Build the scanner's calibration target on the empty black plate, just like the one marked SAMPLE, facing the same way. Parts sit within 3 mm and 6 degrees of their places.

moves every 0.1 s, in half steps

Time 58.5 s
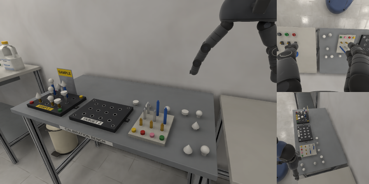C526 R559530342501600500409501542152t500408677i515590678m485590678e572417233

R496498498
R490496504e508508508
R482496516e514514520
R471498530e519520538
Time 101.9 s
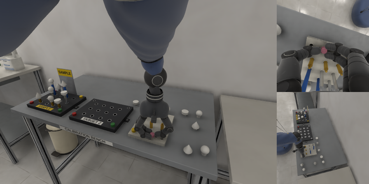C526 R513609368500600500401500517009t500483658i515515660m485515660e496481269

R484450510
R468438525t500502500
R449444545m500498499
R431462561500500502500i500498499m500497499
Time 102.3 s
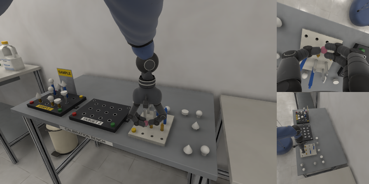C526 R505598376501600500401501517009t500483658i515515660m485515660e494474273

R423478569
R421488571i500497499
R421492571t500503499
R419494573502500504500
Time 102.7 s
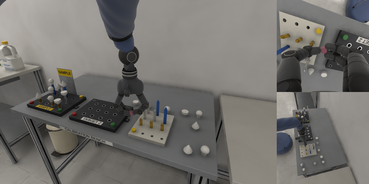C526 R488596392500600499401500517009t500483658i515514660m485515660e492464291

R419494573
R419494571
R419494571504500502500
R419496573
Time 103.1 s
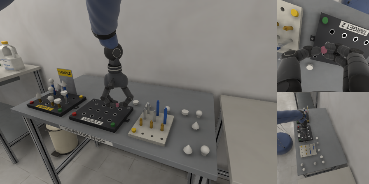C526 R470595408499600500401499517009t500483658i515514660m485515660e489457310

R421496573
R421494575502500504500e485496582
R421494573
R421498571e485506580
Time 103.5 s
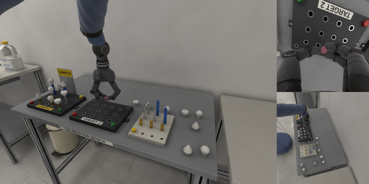C526 R453595424498600500401498517009t500483658i515514660m485515660e484454331

R421500571e497528576
R421504571504500502500e493530578
R427512569e483518580
R433518561502500502500
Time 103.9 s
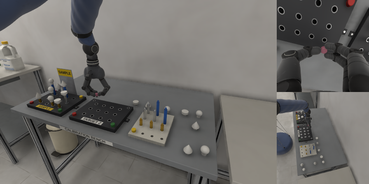C526 R437598440498600501401498516009t500483658i515514660m485515660e480457349

R449524541
R474526522
R490522508
R496514500
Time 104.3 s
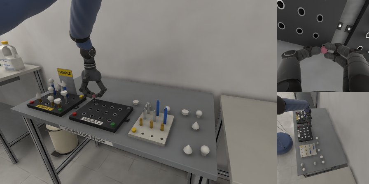C526 R432603444497600501401497516009t500483658i515514660m485515660e476459359

R498504498
hold
hold
R496498500500500498500e506512502
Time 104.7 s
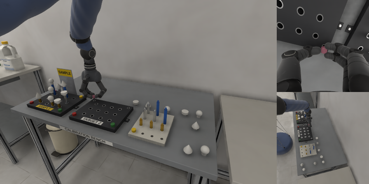C526 R432604444497600502401497516009t500483658i515514660m485515660e477460359

R496504500500500490500e502520518
R496508500498500486500e498522528
R494508500498500490500e498518524
R496506500
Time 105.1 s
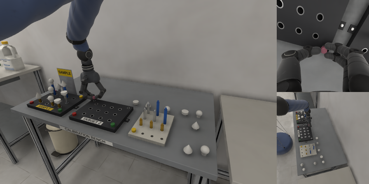C526 R431606445504600501401504516009t500483658i515514660m485515660e476463363

R496504498
R498506498
R498506500
R498508500
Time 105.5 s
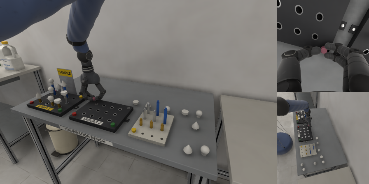C526 R431607445504600501401504516009t500483659i515514660m485515660e476464364

R498508500
R498504498
R498500498
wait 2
Rt500501499i500498499m500498499
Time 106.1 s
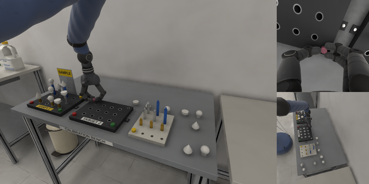C526 R431609444504600501401504516009t500484659i515514660m485515660e477465365

Rt500501500i500499500m500499500
Rt500499500i500501500m500501500
Rt500498500i500503500m500503500
Rt500496500i500504500m500504500
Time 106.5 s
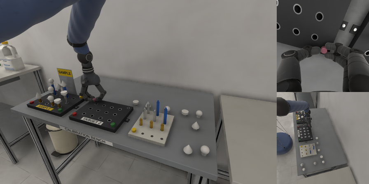C526 R432609444504600501401504516011t500482659i515515660m485516661e477465365

Rt500496500i500504500m500504500
Ri500504500
hold
hold
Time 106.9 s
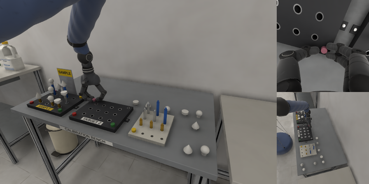C526 R432609444504600501401504516019t500479659i515520660m485520661e477465365

hold
R496492500
R498476500i500499500
R504460492i500500501
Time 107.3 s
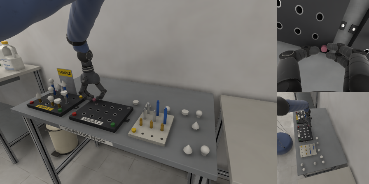C526 R432606444504600501401504516019t500478659i515520660m485520661e476463364

R523450470500504500500i500500501
R543452449500508500500i500501500e533492423
R559464433500508502500i500500499
R567480423500508502500
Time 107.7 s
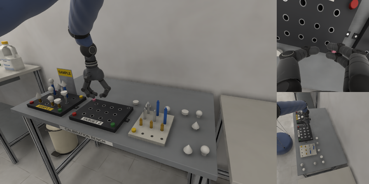C526 R440598434503600501402503521020t500478659i515520660m485520661e482460347

R569488421498508500500
R569492421498508500500e540522401
R569494423498508500500e540530399
R571496419498508500500e536534397
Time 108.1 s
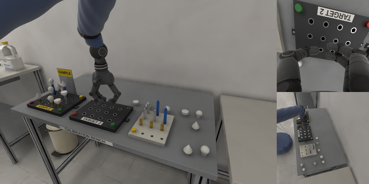C526 R458596415502600501404502527019t500478659i515520660m485520661e491465324

R569496421498508500500
R569496421498510500500
R569496421498510500500
R569498421498508500500e520554396
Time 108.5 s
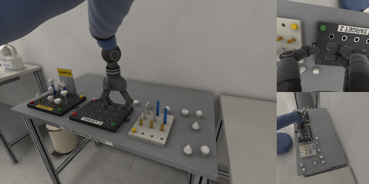C526 R474596397500600501406500534019t500478659i515520660m485520661e497473300

R571502421498508498500e518564400
R569506423498508498500
R565510429498508500500
R553516441496506500500
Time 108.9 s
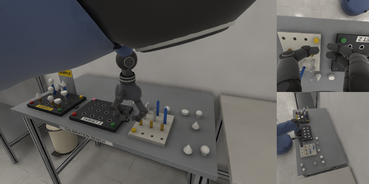C526 R489599381499600501408498539019t500478659i515520660m485520661e500488277

R535520461496504498500e501524466
R520520478498504496500e496496486
R508512490e494482500
R500506496e496486504
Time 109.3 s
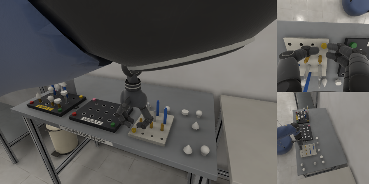C526 R493603377500600500409500541019t500478659i515520660m485520661e499489272

Re500498502
R498498498500500500500
hold
hold
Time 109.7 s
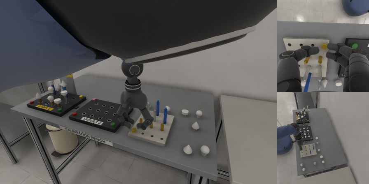C526 R493603376500600500409500541019t500478659i515520660m485520661e499488272

R496510500e498488506
R496524498e496478514
R496528498e498488512
R496524498t500504500i500496500m500495499e502506504
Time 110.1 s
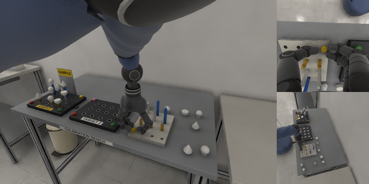C526 R493609376500600499409500541019t500478659i515520660m485520661e498484275

R498516498t500505500i500495500e504516500
R498506498t500505500m500495500
R498500500t500504500i500495500m500499500
Rt500498500i500495500
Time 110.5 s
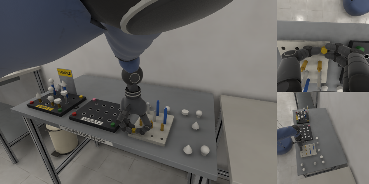C526 R493610376500600500409500541010t500483659i515515660m485516660e499485275

Rt500499500i500500499m500499500
Rt500501499i500500499m500497499
hold
Rt500503499i500499500
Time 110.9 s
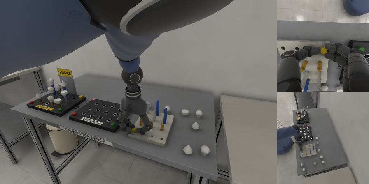C526 R493611376500600500409500541010t500483658i515515659m485515660e499485275

hold
hold
R498484498
R496466502
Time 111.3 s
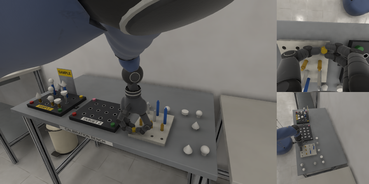C526 R493609376500600500409500541009t500483658i515515660m485515660e499485275

R494444516
R491434534t500501500
R485444562500500502500
R481464586
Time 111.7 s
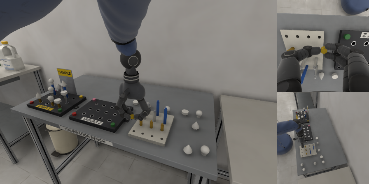C526 R491597387500600500409500541010t500483658i515515660m485515660e496475282

R480482596502500502500
R478490598
R480496596504500502500t500502499i500498499m500497499
R478502594e496494590
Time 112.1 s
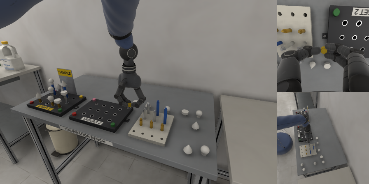C526 R487596408499600501409498541009t500483658i515514660m485515660e493465305

R481514584504500502500
R485522570t500503499
R491526542
R494524516
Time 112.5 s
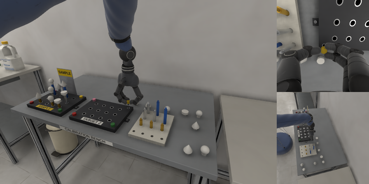C526 R485601421498600501409498541009t500483658i515514660m485515660e492465321

R498516502
R498510498
hold
R498498500502500500500
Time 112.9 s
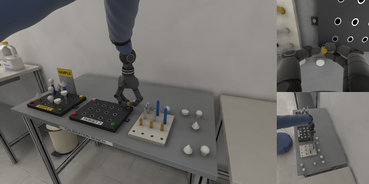C526 R485604422498600502409497541009t500483658i515514660m485515660e493467322

R498496500
hold
hold
R496502500500500498500
R494506500500500496500
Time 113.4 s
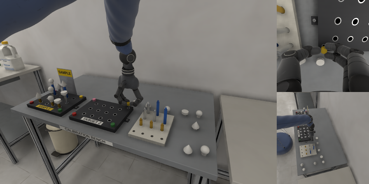C526 R485604422498600503409497541009t500483658i515514660m485515660e493467322

R494506500
R496506500
R498506498
R498504498
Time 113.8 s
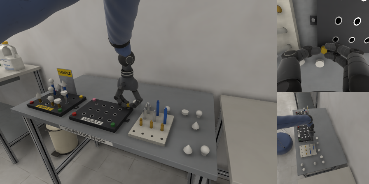C526 R484606422499600503409498541009t500483658i515514660m485515660e493468323

R498504498
R498506500
R498508500
R498506498
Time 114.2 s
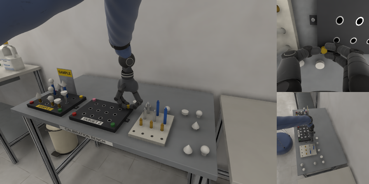C526 R484608422499600503409498541009t500483658i515514660m485515660e493469324

R498502498
hold
R496498500
hold
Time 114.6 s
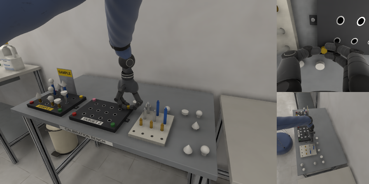C526 R484609422499600503409498541009t500483658i515514660m485515660e493469324

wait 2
Rt500501500i500499500m500498499
Rt500500501i500499500m500499500
Rt500498500i500502500m500502500
Rt500497500i500503500m500503500
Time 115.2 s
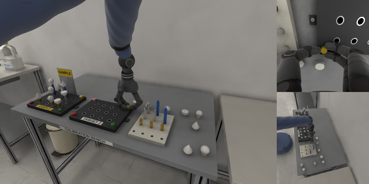C526 R484609422499600503409498541011t500482658i515515660m485516661e493469324

Rt500496500i500504500m500504500
hold
R498496498t500497500i500503500
Rm500502500
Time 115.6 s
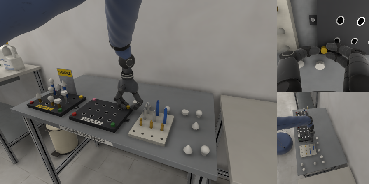C526 R484609422499600503409498541017t500479658i515518660m485519660e493469324

Rt500499500
hold
R498488500
R498474500
R496454500
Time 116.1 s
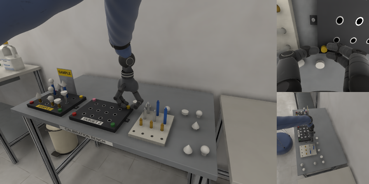C526 R484608422499600503409498541019t500478658i515520660m485520660e493468323

R496434500
R498426500
R498430500
R498446498e494486490
